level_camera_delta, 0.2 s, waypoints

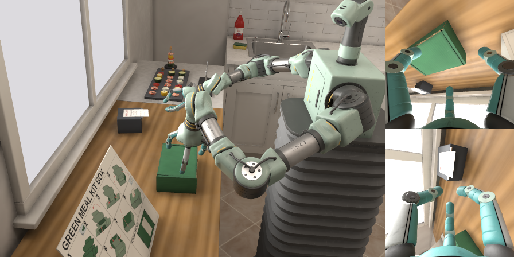R -75 750 1571, -87 49 2, 45 82 -35, 31, tips 0 -24 146, 20 12 146, -20 12 147. L 4 720 1114, -16 95 26, -7 25 -96, 115, tips 0 66 147, 57 -33 147, -57 -33 146. Base. Camera 1765, 2 48 88, 100 -5 0

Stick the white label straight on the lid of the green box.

R486508519514488517501t500500500i500500500m500499500 L500500499499501500501t500501500i500500500m500500500 B500500500
